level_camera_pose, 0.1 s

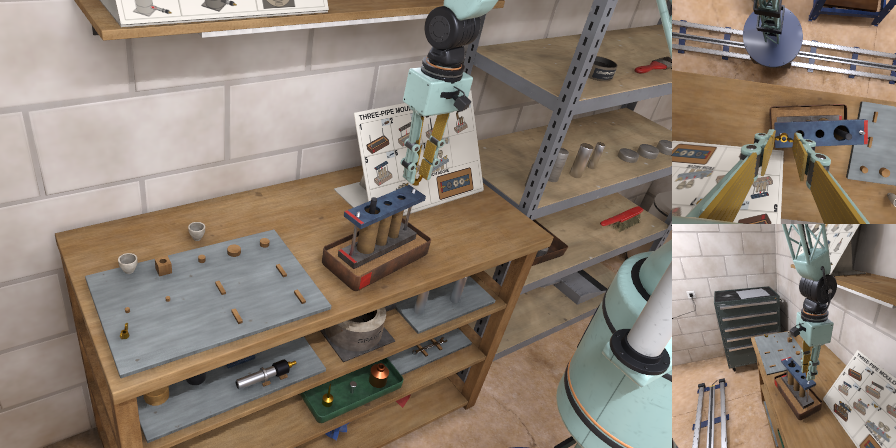R 277 710 1200, -1 100 -2, -86 -2 -51, 35. Camera 947, 7 59 80, 99 -11 0
R569677550499600498414498449035

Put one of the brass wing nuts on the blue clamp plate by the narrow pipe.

R570680552500600500414500448000
